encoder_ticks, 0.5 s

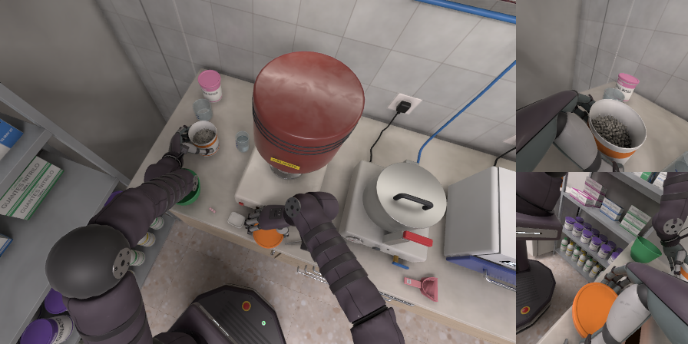R joints -12 61 41 77 -13 66 -70, 493 177 17, -12 -8 -99, -56 83 0, 97, tips 15 -10 140, 21 101 141, 4 103 141, -12 99 136, -27 98 121. L joints -1 24 -40 117 -3 -27 63, 583 571 52, 75 -16 -64, -21 -98 -1, 87, tips 15 6 141, 21 -98 140, 4 -96 141, -12 -90 136, -28 -93 121. Torso joints 500. Camera 369 135 828, 30 24 -92, 65 -76 1
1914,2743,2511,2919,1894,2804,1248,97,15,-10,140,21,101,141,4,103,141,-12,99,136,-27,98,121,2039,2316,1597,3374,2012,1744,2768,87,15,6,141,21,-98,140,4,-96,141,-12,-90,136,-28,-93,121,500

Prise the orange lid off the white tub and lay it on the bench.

1913,2742,2510,2920,1894,2803,1250,114,15,-23,138,22,110,140,4,110,141,-13,111,136,-27,111,119,2043,2317,1600,3373,2009,1743,2771,114,15,26,137,21,-111,141,4,-110,141,-13,-110,136,-28,-108,120,500
